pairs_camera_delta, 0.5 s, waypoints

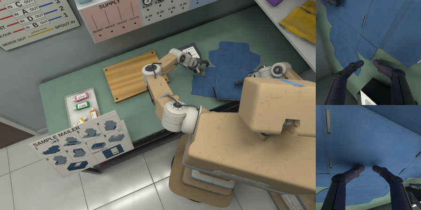R 512 -134 1273, -19 10 98, -98 9 -20, 18, tips 0 -17 146, 0 18 147. L 295 -239 1305, 63 5 78, -68 52 52, 21, tips 0 19 146, 0 -19 147. Base. Camera 1173, -4 -37 -93

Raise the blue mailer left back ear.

R: position x=+0 y=+7 z=+8 rotation rx=-0.7 ry=-0.4 rz=+0.2 grip=+14 thumb thumb_x=+0 thumb_y=-14 thumb_z=+4 index index_x=+0 index_y=+0 index_z=+0 | L: position x=+14 y=+2 z=+16 grip=-1 thumb thumb_x=+0 thumb_y=+0 thumb_z=+0 index index_x=+0 index_y=+0 index_z=+0 | base forward=+0 left=+0 turn_left=+0.0
